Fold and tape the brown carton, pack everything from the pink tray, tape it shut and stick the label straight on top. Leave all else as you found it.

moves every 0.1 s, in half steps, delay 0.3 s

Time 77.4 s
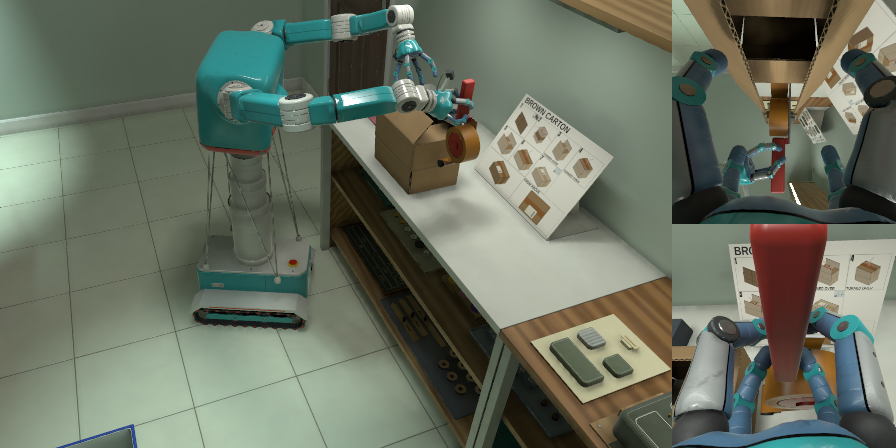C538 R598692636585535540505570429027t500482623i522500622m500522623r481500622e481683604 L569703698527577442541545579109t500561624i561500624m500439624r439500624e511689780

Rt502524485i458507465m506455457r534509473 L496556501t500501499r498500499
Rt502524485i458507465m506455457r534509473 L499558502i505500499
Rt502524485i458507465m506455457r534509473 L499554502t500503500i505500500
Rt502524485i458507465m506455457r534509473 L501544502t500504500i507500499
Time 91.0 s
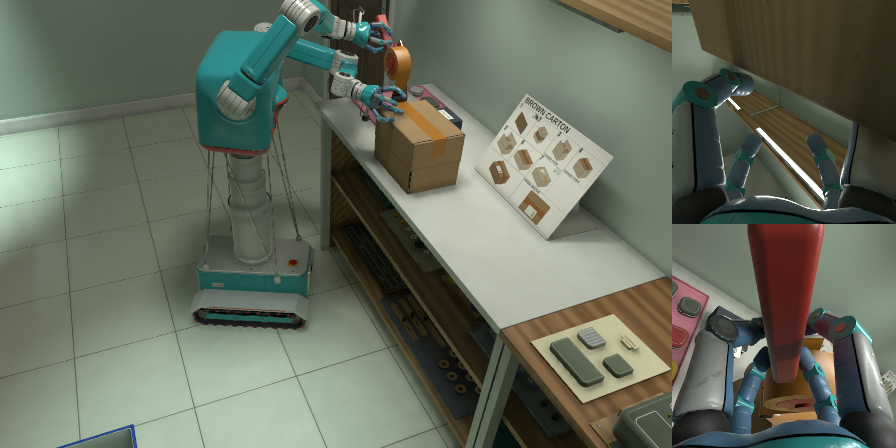C538 R548689753596524514516495401027t500481623i520500622m500521623r480500622e479643682 L555718686584511447532568566066t500541624i540500623m500461623r461500623e512725786

R505504488488500495500t502527483i459507466m506456459r534509475
R504500493490500495500t502527483i459507466m506456459r534509475 Lt500505499
R503498495493500496500t502526483i459507465m505454452r534509475
R503498495t502526483i459507465m505454453r535509474
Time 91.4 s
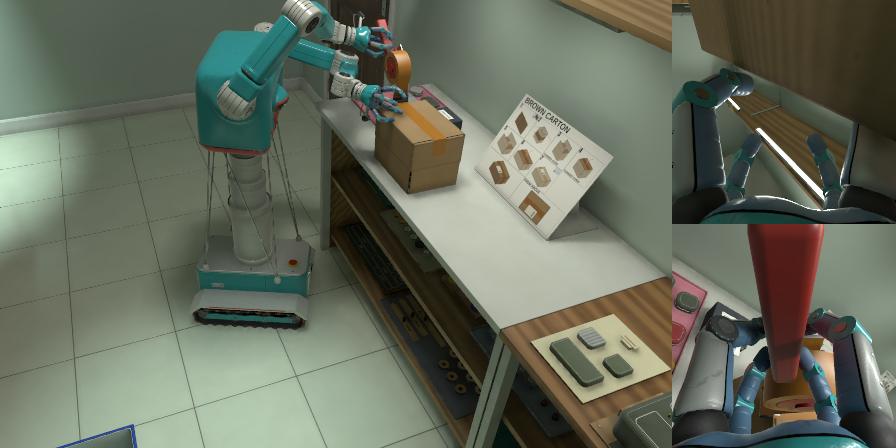C538 R549691751596523514516491402027t500481623i521500622m500521623r480500622e479644682 L555718686584511447532568566065t500540623i540500623m500461623r461500623e512725786

Rt502527483i459507465m506456457r535509474
Rt502527483i459507465m506457459r535509474
Rt502527483i459507465m506456458r535509474
R503498495t502527483i459507465m505456455r535509474 Lt500507500
R504498493t502527483i459507465m505456455r535509474
R504508493t502527483i459507465m505456456r535509474
R505518494t502527483i459507465m505456455r535509474
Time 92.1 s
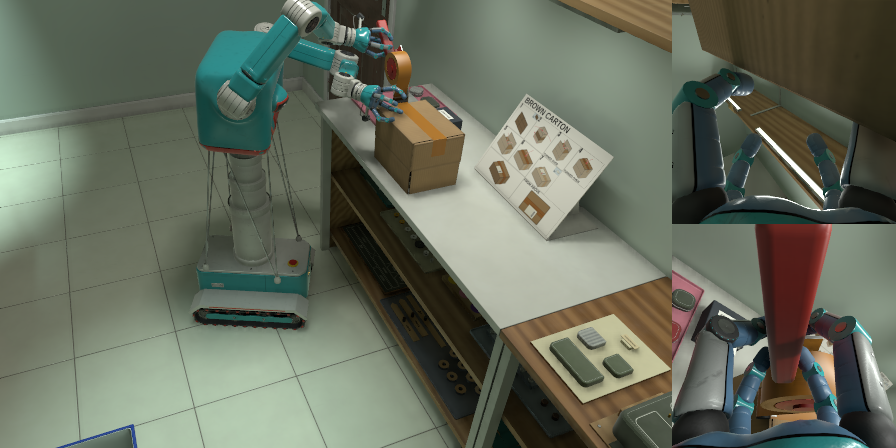C538 R549691751597522513516490402026t500481623i521500622m500520622r480500622e479644682 L555718686584511447533568566065t500539623i540500623m500461623r461500623e512725786

R503524495t502527483i459507465m505456456r535509475
R503524495t502527483i459507465m505456457r535509474
R503524495493500498500t502527482i459507465m505456458r535509474
R503524497t502527482i459507465m505456458r535508474
